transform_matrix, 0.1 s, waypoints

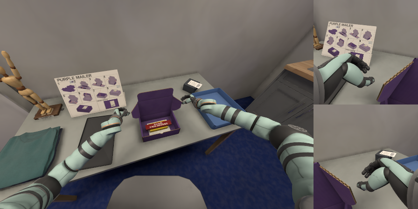R 610 -174 156, 27 72 -64, 94 -35 0, 22, tips 12 22 105, 17 56 105, 4 56 105. L 515 190 156, 59 -48 -64, -63 -77 0, 21, tips 13 -22 104, 18 -56 105, 4 -57 106. Base. Head 0 45. Camera 100 0 684, 67 0 -74, 0 -100 0
right matrix: 0.227 0.936 0.270 0.610 0.603 -0.353 0.716 -0.174 0.765 0.000 -0.644 0.156; gripper: 0.022; thumb: 0.012 0.022 0.105; index: 0.017 0.056 0.105; middle: 0.004 0.056 0.105
left matrix: 0.498 -0.632 0.594 0.515 -0.409 -0.775 -0.482 0.190 0.765 -0.003 -0.645 0.156; gripper: 0.021; thumb: 0.013 -0.022 0.104; index: 0.018 -0.056 0.105; middle: 0.004 -0.057 0.106
base: 0.000 0.000 0.000
head: 0.001 0.785

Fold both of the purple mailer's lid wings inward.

right matrix: 0.222 0.939 0.263 0.616 0.605 -0.344 0.718 -0.172 0.765 -0.001 -0.644 0.156; gripper: 0.021; index: 0.018 0.056 0.105
left matrix: 0.492 -0.644 0.585 0.521 -0.417 -0.765 -0.491 0.190 0.764 -0.002 -0.645 0.156; thumb: 0.013 -0.023 0.104
head: -0.009 0.803
